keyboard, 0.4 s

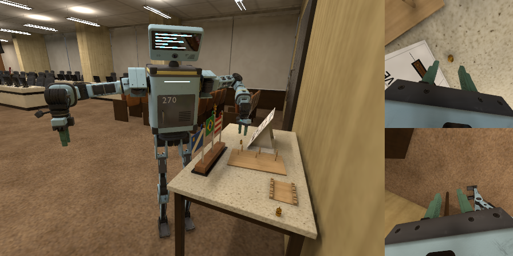R -578 329 780, 0 100 0, -36 0 93, 38. L 406 471 1357, 0 100 -1, -50 1 87, 48. Base. Camera 568, 1 31 95, 100 -2 0

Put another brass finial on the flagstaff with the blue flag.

L> d1 f13 w1 q3
